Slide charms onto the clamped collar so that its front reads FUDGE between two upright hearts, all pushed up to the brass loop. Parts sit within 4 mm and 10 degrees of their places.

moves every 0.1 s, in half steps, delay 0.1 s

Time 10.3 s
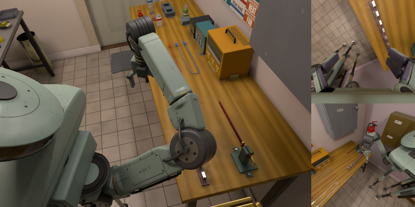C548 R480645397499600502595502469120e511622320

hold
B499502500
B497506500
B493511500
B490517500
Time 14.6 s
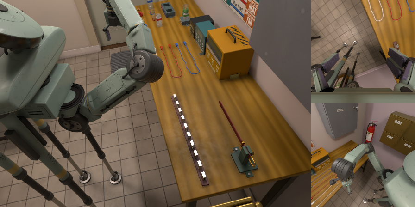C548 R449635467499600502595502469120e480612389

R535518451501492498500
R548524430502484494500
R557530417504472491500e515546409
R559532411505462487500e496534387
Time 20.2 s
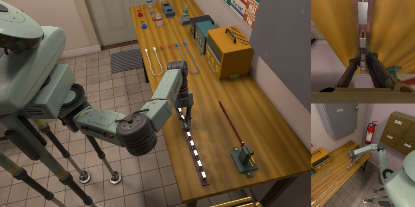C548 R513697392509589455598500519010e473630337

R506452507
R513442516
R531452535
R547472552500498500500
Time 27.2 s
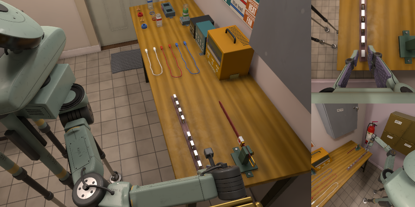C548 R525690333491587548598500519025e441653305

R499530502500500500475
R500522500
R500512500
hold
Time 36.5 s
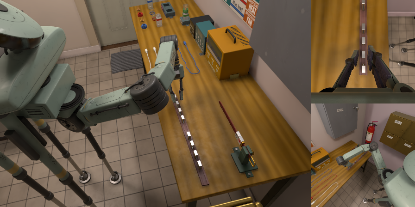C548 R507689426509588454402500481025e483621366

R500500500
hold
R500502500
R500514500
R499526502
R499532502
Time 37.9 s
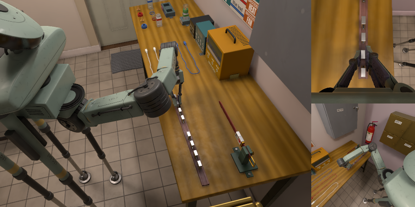C548 R507697426509588454402500481011e485625367

R500498500
R500488500
R502472501
R508454501
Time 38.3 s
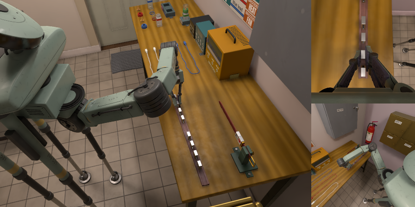C548 R507696426509589454402500480010e485624366

R517442500
R539452500500502500500
R563468498
R586484498498502499500
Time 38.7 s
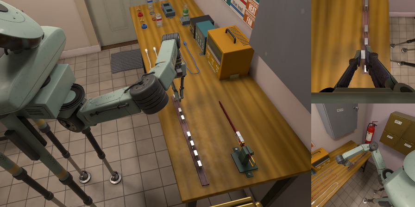C548 R511686426509589455402500481010e483620367

R601492498
R606496497501502498500
R607496494501502498500
R599498488
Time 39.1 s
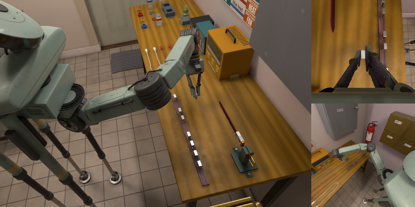C548 R531683426507589454401499483010e486624373

R584498482
R562498478
R536500479
R519500484
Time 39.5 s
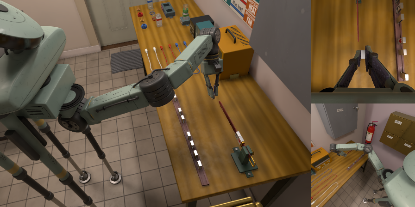C548 R548682422507589454401499484010e488628379

R510500491
hold
hold
hold
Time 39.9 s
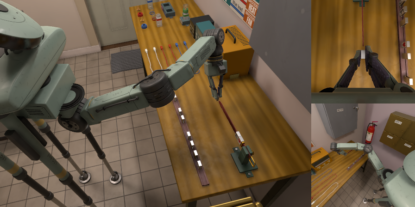C548 R551682420508589454401500483010e488628379

R503500493
R504500484500502500500
R504500478
R504500478
R506500472
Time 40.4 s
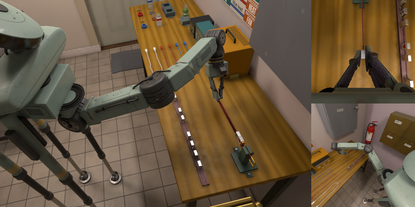C548 R552682417507589454401500484010e488628377

R508500462
R512500440
R515500422
R519500405
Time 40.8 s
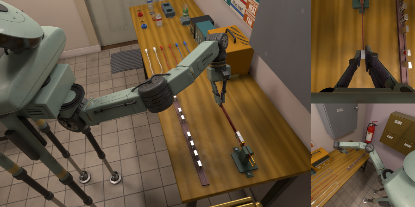C548 R553682410507589455401500484011e487627372

R521502399
R521502394
R520500396
R517500415
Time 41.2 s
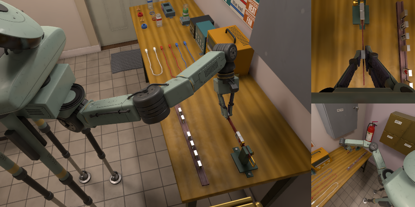C548 R557682391507589455401500484010e484626360

R514502430
R511502449
R509500460
R505502474
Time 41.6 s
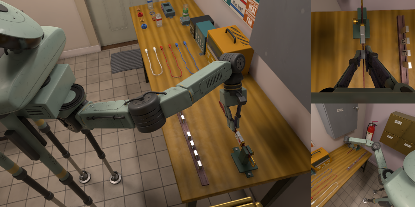C548 R560682377507589455401500484010e481626353

R504502484
hold
hold
R501502496500500500514
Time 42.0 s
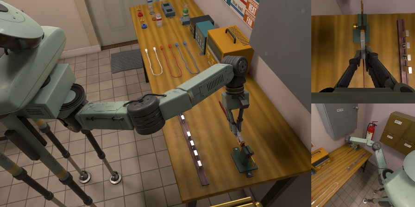C548 R560682373507589454401500484011e480626352

hold
R501502498
R500498500
R499484502
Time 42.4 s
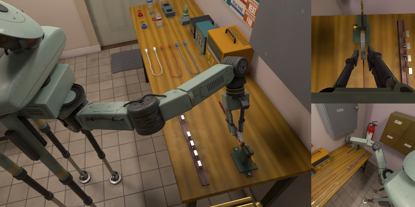C548 R560682373507589454401500484025e480626351

R499470504
R493458508
R485454518
R468468535
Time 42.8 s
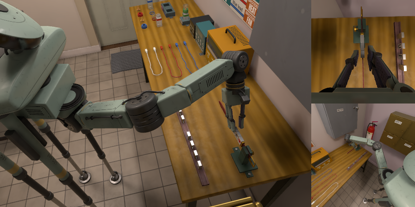C548 R559676374507589455401500484025e479624352

R452490554e494486500
R439506571e496490500
R433512581e497490507
R426516588500498500500e501490515
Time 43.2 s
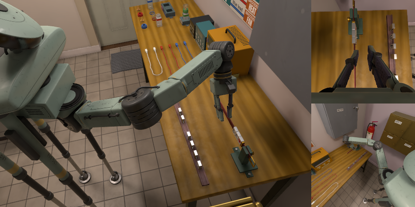C548 R549674386508589454401500484025e478620353

R423516591e504492519
R424516589
R426516588499500502500
R426516589499498502500
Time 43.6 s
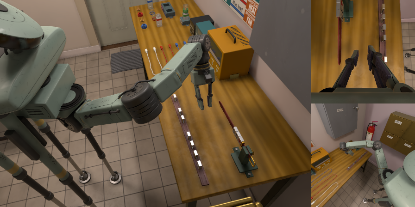C548 R533677405509588454402501483025e478618356

R426516589
R424516587
R427520586
R434526578
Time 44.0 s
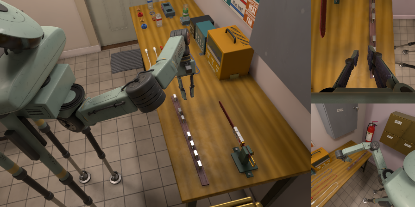C548 R516680423509588454402500482025e481617365

R442532570
R457532550
R476528529
R489520511
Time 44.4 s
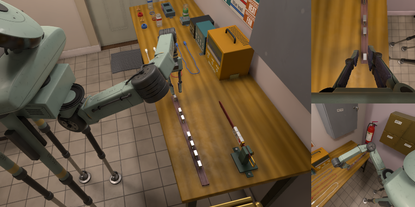C548 R506687436509588454402500482025e484619376

R495514507502498501500
hold
hold
hold
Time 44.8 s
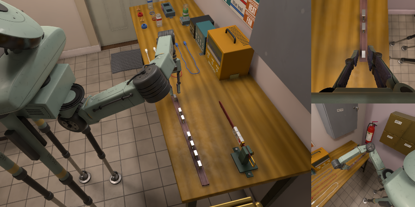C548 R505689437509588454402500481025e485620377

hold
R498514499
R498528499
R499534497
R501530498498500499475
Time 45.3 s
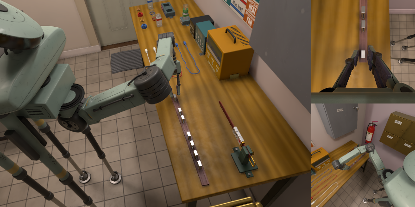C548 R504693437509589454402500481025e485621377

R500522500
R499512502
hold
hold
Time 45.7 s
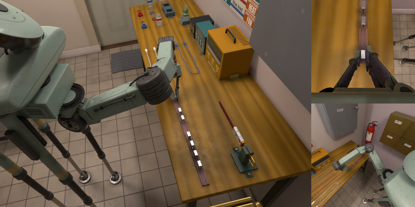C548 R505697437509588454402500481011e486623378

hold
hold
hold
R500498500
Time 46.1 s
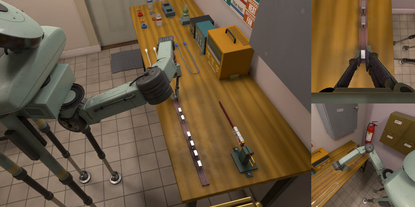C548 R504697437509588454402500481011e486623378

R500486500
R503470499
R510452497e492486493
R521442495
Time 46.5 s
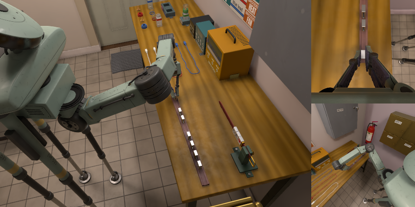C548 R505693437509588454402500481010e486622378

R545452487500502500500
R569470481
R591488475500502500500
R604494473500502500500
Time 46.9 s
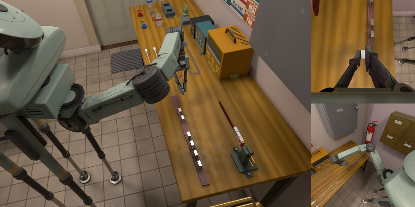C548 R516684434508588454402500482010e484620376

R609496471
R608496468499502497500
R597498464
R584496464
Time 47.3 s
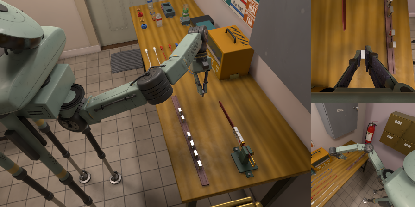C548 R539683428506588454401499484010e487624379

R562498466
R540500472
R522500481
R510500491
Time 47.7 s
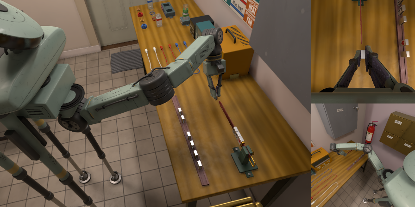C548 R551682421507588454401500484010e488627380

R503500497
R501500498
hold
hold
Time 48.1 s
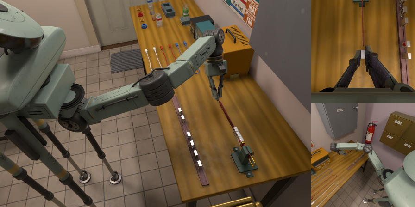C548 R551682420508588453401500484010e488627380

R500498494
R502498484502500501500
R502498477
R503500475
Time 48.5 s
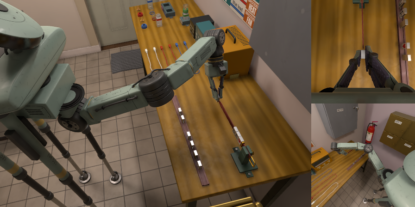C548 R552682418507589454401500484010e488626378

R506500468
R509500454
R513500432
R516500412
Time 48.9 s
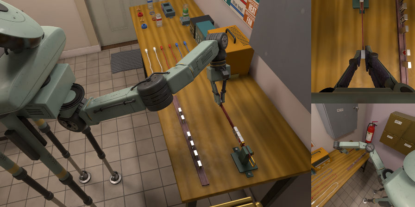C548 R553682410507589455401500483010e487626373

R519500398
R520500396
R516500408
R515500422
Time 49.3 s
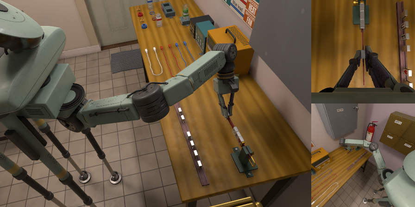C548 R557682391507589455401500484010e484625361

R511500442
R508500456
R504500474
R502500484
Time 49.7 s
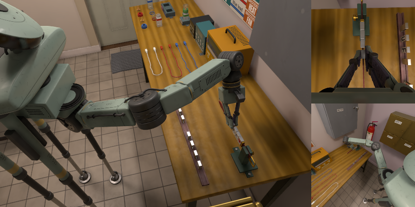C548 R559682380507589455401500484010e481625355

hold
hold
hold
R501500498498502499514
hold
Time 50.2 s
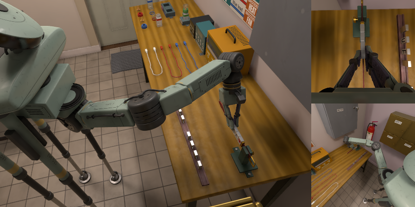C548 R559682379508589455401500483010e481625354

R500500500
R499498502
R499486502
R500472500
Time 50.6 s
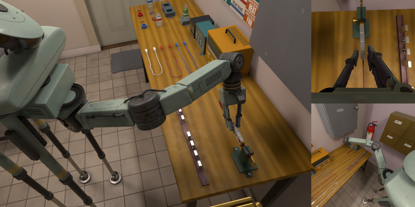C548 R559682379507588454401500484025e481625355

R495456496502500501500
R488446493505498498500
R472458483514496492500e466492442
R456478475523494485500e445500402
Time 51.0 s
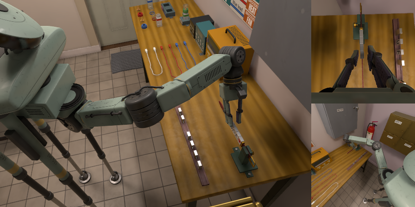C548 R558674378508589455401501484025e478621354

R441502463540494479500e409502367
R431512461554492476500
R421518455566490484500
R411522447575488500500
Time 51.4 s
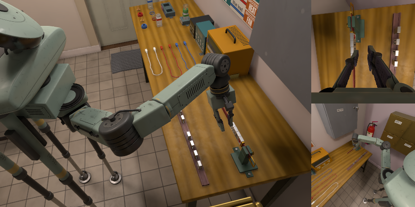C548 R547672372523595480404519482025e461622329

R412526445576490520500
R422532451568490541500
R436542459554488548500
R453548472535490539500
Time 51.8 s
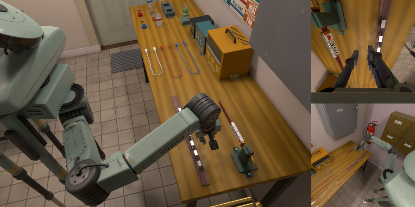C548 R529677361511594531402516485025e441642307

R467548481521494525500
R478540490508496512500
R488530493
R494518498499500502500
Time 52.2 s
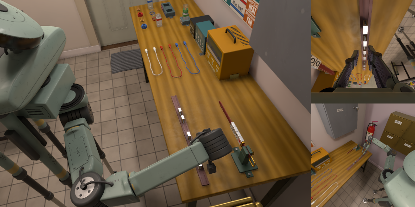C548 R521687356492588547402501482025e441652305

R498508499
hold
hold
R500502500
R498514499
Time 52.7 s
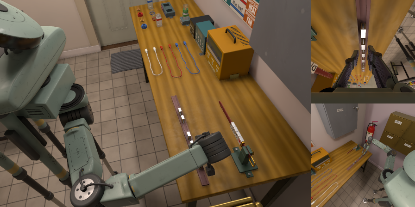C548 R520689355491588547402500482025e440653304

R497526501500498500500
R500532500
R502532501500498500475
R500522500500500500500
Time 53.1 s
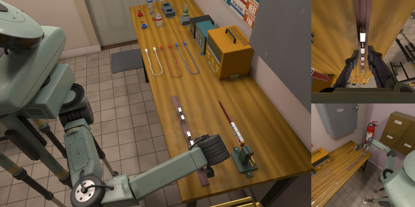C548 R520693356490588547402500481025e440655304

R500512500
hold
hold
hold
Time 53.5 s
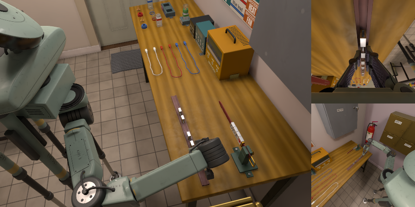C548 R520697356490588547402500481011e440657304

hold
hold
R500500500
R500488500
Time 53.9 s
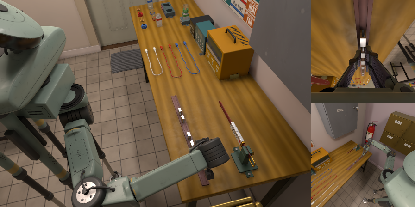C548 R520697356490588547402500481011e440657304

R500470500e504494501
R500446504501498498500e505480504
R504436512500494496500e508468507
R508442529497486486500e514472509
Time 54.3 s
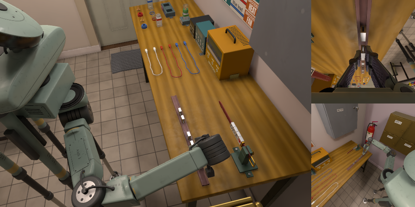C548 R520691356491588547402500480010e440655304

R514458548494476476500
R516482564490460464500
R518496571484444453500
R518502571478432445500
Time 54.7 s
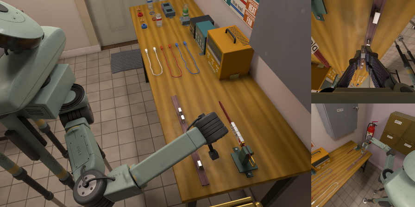C548 R523682365498591542408515462010e444650306

R517502568473424443500
R518500567465418446500
R518500567459418455500
R518502565457416462500
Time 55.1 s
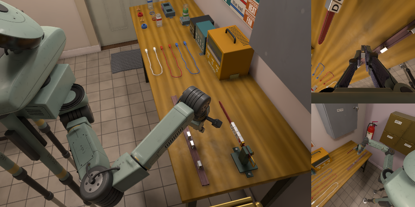C548 R526682380517595526453531417010e449649309

R520502565452414469500
R521502568448412478500
R521500568445412488500
R524500567443412498500
